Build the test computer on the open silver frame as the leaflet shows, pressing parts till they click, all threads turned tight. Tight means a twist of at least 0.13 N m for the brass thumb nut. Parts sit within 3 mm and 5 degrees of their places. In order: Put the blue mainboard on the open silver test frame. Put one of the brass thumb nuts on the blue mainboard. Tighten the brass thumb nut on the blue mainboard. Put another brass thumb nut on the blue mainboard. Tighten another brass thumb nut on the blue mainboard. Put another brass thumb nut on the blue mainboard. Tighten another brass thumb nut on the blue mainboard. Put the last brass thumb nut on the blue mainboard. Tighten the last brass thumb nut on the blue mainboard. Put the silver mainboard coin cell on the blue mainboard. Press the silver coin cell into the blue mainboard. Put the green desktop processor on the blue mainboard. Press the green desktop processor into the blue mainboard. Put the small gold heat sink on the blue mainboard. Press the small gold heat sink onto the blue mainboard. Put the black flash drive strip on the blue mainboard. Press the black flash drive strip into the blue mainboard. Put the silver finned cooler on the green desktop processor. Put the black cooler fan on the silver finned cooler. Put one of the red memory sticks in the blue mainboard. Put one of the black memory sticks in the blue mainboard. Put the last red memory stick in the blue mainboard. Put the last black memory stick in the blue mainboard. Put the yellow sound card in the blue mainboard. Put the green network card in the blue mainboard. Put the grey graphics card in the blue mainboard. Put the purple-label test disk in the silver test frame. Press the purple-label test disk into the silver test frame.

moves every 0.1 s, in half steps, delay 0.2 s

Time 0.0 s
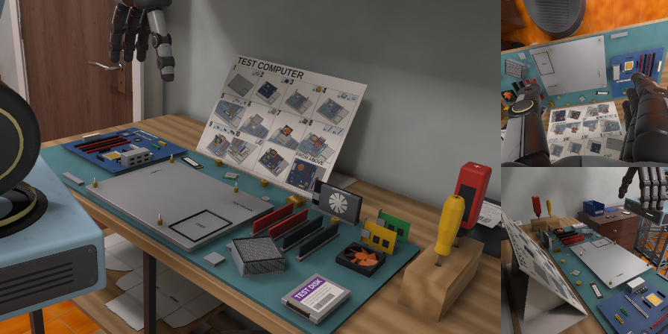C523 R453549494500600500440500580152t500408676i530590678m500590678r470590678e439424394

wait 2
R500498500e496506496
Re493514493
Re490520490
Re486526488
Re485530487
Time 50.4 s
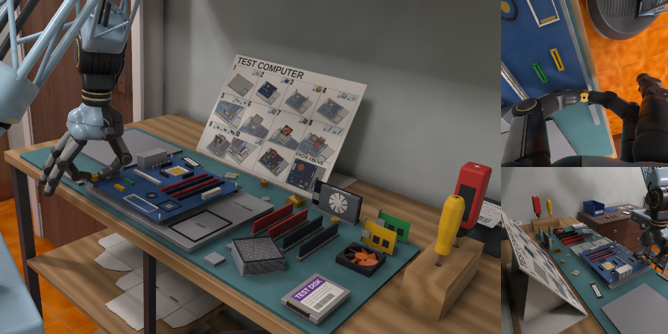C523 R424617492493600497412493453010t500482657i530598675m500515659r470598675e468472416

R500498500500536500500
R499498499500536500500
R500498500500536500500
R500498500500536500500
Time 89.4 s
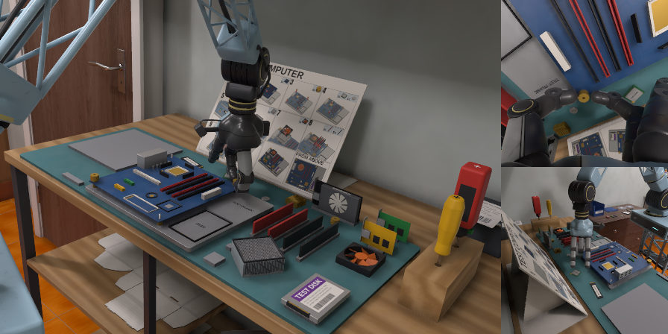C523 R502617499499600503471497596022t500476658i530623659m500521660r470625657e472473414

Rm500495500
Rt500504500m500495500
Rt500501499m500496498r500499501
Rt500508495i500499500m500485491r500495505
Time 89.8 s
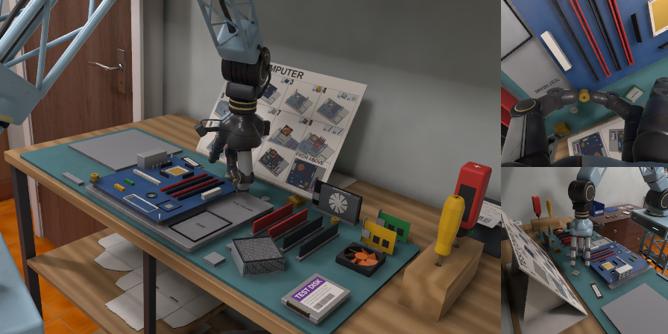C523 R502616499499600503471497596015t500480658i530622660m500518661r470625657e472473414

Rt500514491i500496503m500476484r500493506
Rt500516490i500493506m500474482r500493506
Rt500517491i500494504m500473483r500492506
Ri500495503r500492506
Ri500496503r500492506
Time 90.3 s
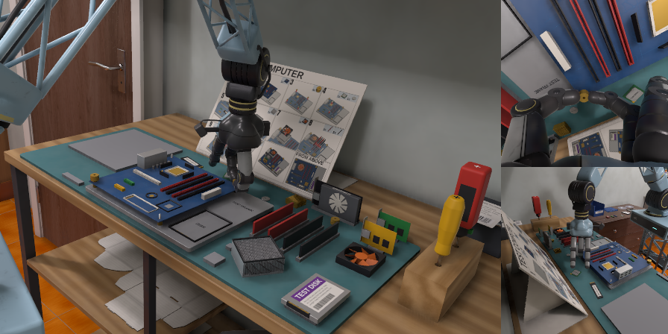C523 R502617499499600503471497596011t500481657i530615666m500515659r470619662e472473414

Ri500492505r500492505
Rr500492505
R500498500500506500500i500497502r500493504
R501498499500520500500i500497501r500493504
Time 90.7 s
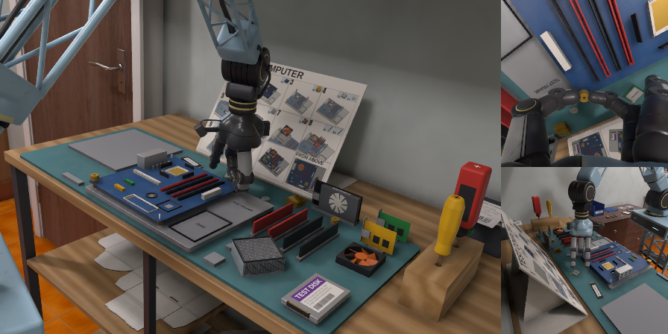C523 R502617499499600503471497596011t500481657i530609670m500516659r470610669e472473414

R503498500500532500500
R501498501500536500500
R500498500500538500500i500496502r500497501
R500498500500538500500i500494503r500497501
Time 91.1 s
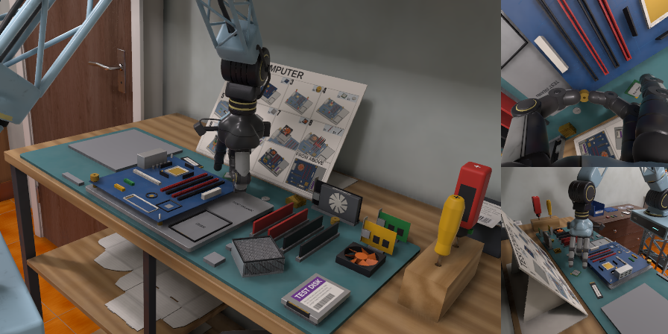C523 R502617499499600503484497599011t500482657i530602673m500515659r470601674e470473414

R501498499500536500500
R500500500500536500500r500496501
R500500500500538500500
R500498500500538500500
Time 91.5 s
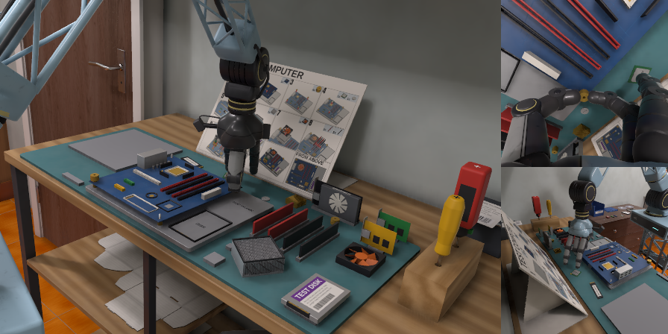C523 R503617499500600504512496599010t500482657i530597675m500515659r470598675e467472416

R500500500500534500500
R501500499499524499500
R500498500497516500500
R500500500499514501500
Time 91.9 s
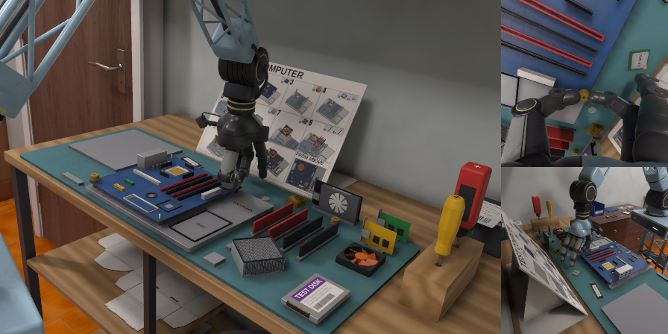C523 R503617499501600504538496593010t500482657i530596676m500515659r470594676e464471418

R500500500500498500500
hold
hold
hold
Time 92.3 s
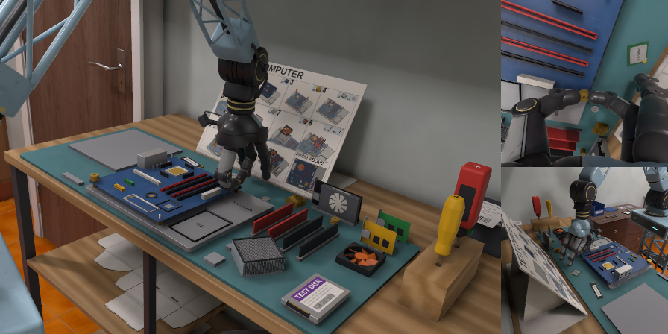C523 R503617499501600503543496590010t500482657i530596676m500515659r470594676e463471419

hold
R500496500500486500500t500512493i500499500m500480488
R500494500500472500500t500504498m500492497
R500494500500480500500t500499500i500501500m500499500
